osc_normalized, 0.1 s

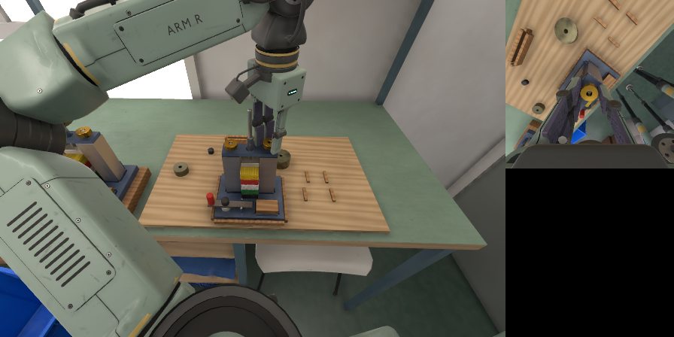R 540 -157 183, 0 0 -100, -95 -30 0, 27. Base. Head -17 47. Camera 232 -24 454, 65 -20 -73, -30 -95 0

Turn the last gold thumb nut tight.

[0.000, 0.000, 0.000, 0.000, 0.000, -0.289, 0.64, 0.000, 0.000, 0.000, 0.000, 0.000]
